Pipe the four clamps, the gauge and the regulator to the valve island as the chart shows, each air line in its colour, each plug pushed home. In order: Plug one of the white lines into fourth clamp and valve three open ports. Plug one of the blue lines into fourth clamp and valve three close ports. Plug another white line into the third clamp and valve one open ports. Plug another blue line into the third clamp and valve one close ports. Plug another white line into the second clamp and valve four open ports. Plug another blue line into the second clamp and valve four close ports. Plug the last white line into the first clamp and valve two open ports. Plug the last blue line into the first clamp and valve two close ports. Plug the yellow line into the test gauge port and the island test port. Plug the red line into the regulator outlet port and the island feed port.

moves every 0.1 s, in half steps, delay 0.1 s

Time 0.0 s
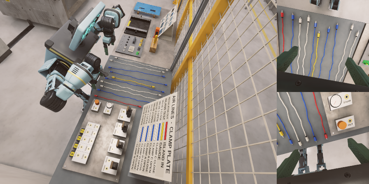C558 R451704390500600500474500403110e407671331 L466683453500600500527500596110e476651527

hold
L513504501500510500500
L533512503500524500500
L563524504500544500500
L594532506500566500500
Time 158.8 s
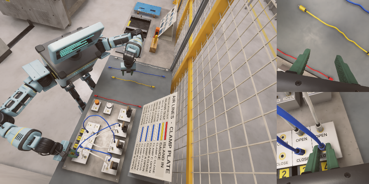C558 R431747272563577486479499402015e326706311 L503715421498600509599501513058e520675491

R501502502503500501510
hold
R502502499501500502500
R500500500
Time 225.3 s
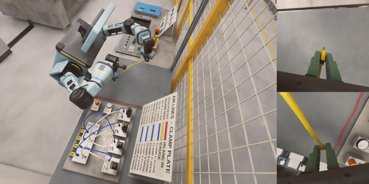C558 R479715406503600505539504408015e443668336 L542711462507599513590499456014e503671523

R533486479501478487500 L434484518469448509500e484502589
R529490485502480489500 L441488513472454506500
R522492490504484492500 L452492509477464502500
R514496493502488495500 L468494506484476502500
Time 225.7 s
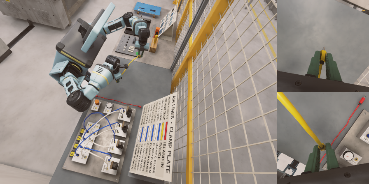C558 R486711401512599508555500416015e440670333 L528707467499600491600500494014e500671542

R509498497 L484498502492488501500e497510520
Le502510506
hold
L500500500
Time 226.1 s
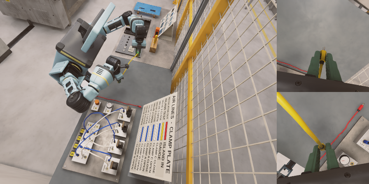C558 R488710400514599509559499419015e440671332 L523706468501599483600500505014e499672548

hold
hold
hold
R498500501502500499500
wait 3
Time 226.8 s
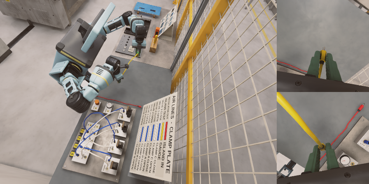C558 R488710400514598510559500419015e439671332 L523706468500599483600500505014e499672548

B499499497
B497498488
B493496475
B489494461
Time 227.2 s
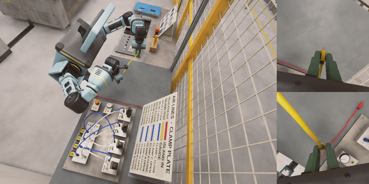C558 R486711398514599510557500418015e437671331 L523706464500599483600501503014e499672547

B485492449
B483491439
B481490432
B479489427
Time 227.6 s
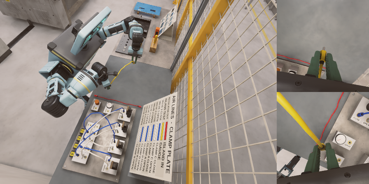C558 R467710382516598507543500410015e411671324 L514706442497599483599501487014e504672529

B478489424
B478489424
B479490426
B480490431
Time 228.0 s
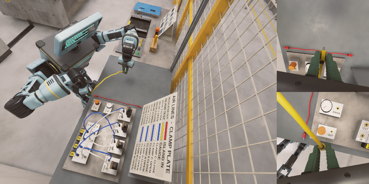C558 R440710368517598504525500403015e370671322 L498706417494599484595501468014e505672501

B482491437
B485492446
B488494457
B492495470
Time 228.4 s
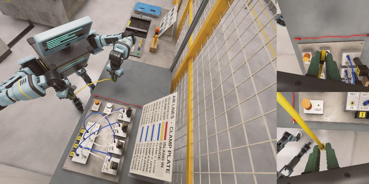C558 R410710358518598501504500400015e335671327 L477706395491599486586500449014e502672477

B496497483
hold
hold
hold
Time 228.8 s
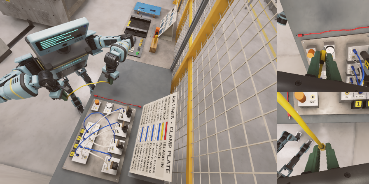C558 R404710357518598500500500400015e324671330 L472706390491599486584500445014e500672470

hold
hold
hold
hold
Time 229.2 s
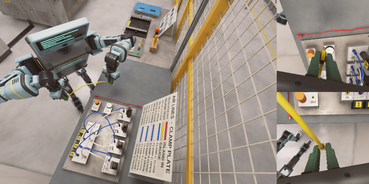C558 R404710357517598500500500400015e324671330 L472706390490599486584500445014e500672470

R502502493 L496504484494480502500
R503506486 L491510465489458504500
R504510475501502497500 L484518444481434507500
R505512468500504496500 L481522430476418505500e489486481
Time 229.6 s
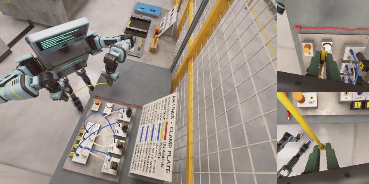C558 R405711355518598500500500400015e324672330 L471707385492597479593500464014e500672469

R504512464 L480522429475414501500
R504512464499502498500 L481520430473414497500
R507514461499504496500 L481524430475414495500
R508516459499504496500 L482526430476414492500e447470421
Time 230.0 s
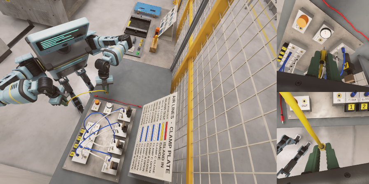C558 R406714347520598499497500400015e322675329 L467712371511592462596499527014e496669463

R507518450500504496500 L483530432480412486500e429468407
R508520442500504496500 L483532436483412483500e414480393
R510524434500506494500 L486536452486424486500e421500403
R513524431500506494500 L496542472493442492500e442512430
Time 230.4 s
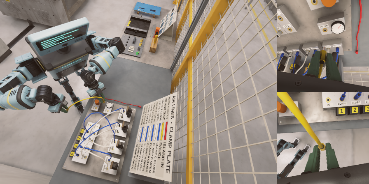C558 R407717338522597499495500400015e320679328 L463718358539585465567499574014e482664443

R514524433498506494500 L508552488497456497500
R512524436499504496500 L517560494499466498500
R510522441499504496500 L524566495499474498500
R508518448500504496500 L526564495500480500500
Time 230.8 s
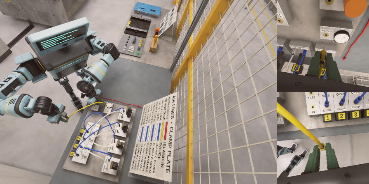C558 R410723322526596498490500400015e320683327 L464731354554582480535500594014e473669432

R505514462499504496500e502502499 L522554496500484500500
R504508475 L518540497500490500500
R502502489499502498500 L510522498500494500500
L504508500
